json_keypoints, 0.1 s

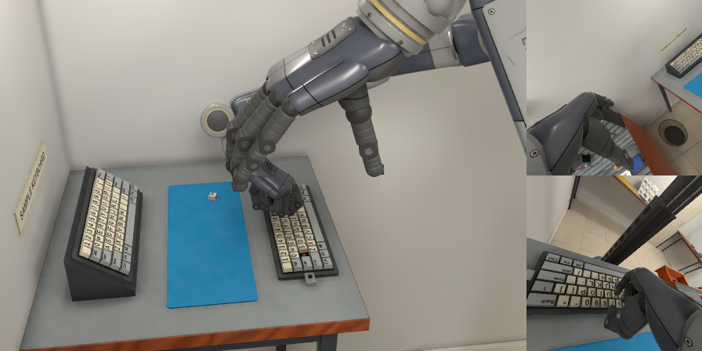R 464 -274 35, 0 0 -100, -95 32 0, 10, tips 17 29 106, 17 65 108, 6 44 74, -10 40 66, -22 40 59. L 454 274 475, 0 0 -100, -100 0 0, 96, tips 15 12 123, 21 -106 124, 4 -106 125, -13 -107 122, -28 -104 102. Base. Camera 498 743 750, -1 -85 -52, -100 1 0
{"right": {"points": [464.3, -273.8, 155.3, 478.6, -278.7, 35.2, 449.8, -268.8, 35.3], "thumb": [17.2, 28.9, 106.3], "index": [17.5, 65.0, 107.6], "middle": [6.3, 43.8, 74.2], "ring": [-10.2, 39.9, 66.0], "little": [-21.8, 39.5, 59.0]}, "left": {"points": [454.2, 274.4, 594.7, 396.0, 274.2, 474.8, 512.0, 274.2, 474.6], "thumb": [15.1, 12.0, 123.1], "index": [21.1, -105.7, 124.2], "middle": [4.0, -106.2, 125.3], "ring": [-12.5, -106.9, 121.5], "little": [-28.1, -104.4, 102.2]}, "base": [0.0, 0.0, 0.000]}

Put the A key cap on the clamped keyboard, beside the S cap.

{"right": {"points": [478.0, -286.5, 157.7, 490.6, -295.6, 37.7, 466.3, -277.4, 37.6], "thumb": [17.7, 28.7, 106.4], "index": [17.4, 65.0, 108.1], "middle": [6.3, 43.8, 74.3], "ring": [-10.3, 40.1, 65.5], "little": [-21.1, 39.7, 58.5]}, "left": {"points": [454.7, 273.6, 594.6, 396.4, 273.5, 474.7, 512.4, 273.5, 474.4]}, "base": [-0.1, 0.0, 0.000]}
